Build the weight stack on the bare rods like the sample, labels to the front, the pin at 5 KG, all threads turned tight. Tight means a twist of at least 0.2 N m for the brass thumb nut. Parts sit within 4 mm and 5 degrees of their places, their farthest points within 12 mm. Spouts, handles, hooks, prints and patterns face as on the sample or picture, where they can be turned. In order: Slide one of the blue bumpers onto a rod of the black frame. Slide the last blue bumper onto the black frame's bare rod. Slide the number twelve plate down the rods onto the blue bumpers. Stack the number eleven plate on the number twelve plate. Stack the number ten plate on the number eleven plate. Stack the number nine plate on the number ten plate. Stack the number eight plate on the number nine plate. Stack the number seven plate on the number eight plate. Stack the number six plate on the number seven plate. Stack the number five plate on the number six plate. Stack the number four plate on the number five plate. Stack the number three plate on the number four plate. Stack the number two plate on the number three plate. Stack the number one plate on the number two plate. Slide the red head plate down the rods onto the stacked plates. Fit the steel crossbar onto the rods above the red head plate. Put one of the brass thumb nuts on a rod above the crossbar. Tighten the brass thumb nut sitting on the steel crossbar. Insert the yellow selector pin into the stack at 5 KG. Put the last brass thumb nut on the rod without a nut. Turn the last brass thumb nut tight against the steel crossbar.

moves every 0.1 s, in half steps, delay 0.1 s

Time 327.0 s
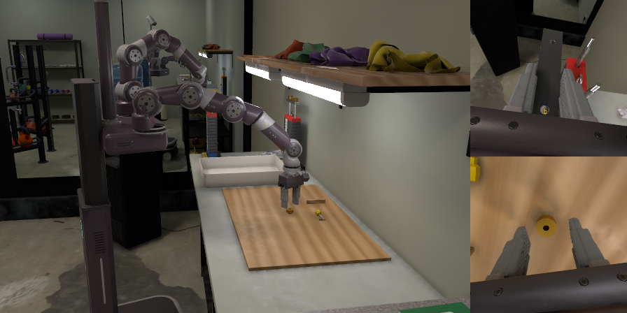C515 R554651633500600499421500439052e496556633 L449559832489551585599501512032e411492745

hold
hold
R500514504e502504501 L513498511e520502514
R502528507e502538505 L527498524503500499500
R500534506502500501500e495552502 L547500540504500500500
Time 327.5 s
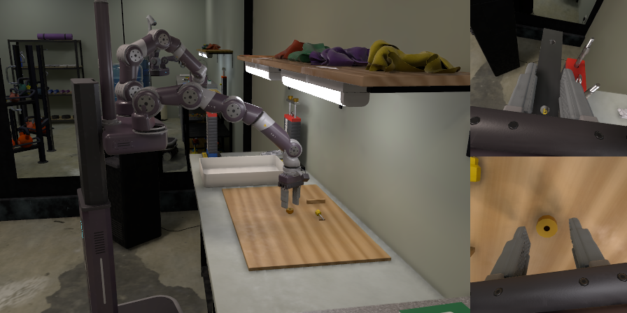C515 R554653633501600499421500439052e496559633 L451559834489551586599500512032e414493748

R499530504e494544500 L561502552
R497516501e498524499 L568502557504500500500
R498502499e500510500 L562502555504500500500
Re499502502 L544506537
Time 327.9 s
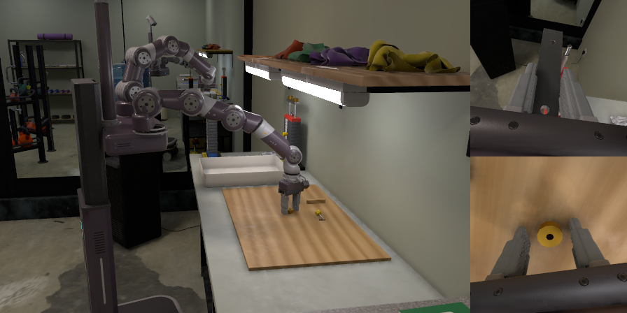C515 R555658634500600500421500439052e496564633 L462561844488549586599501513032e422501754

L522510520
L507506505
hold
hold
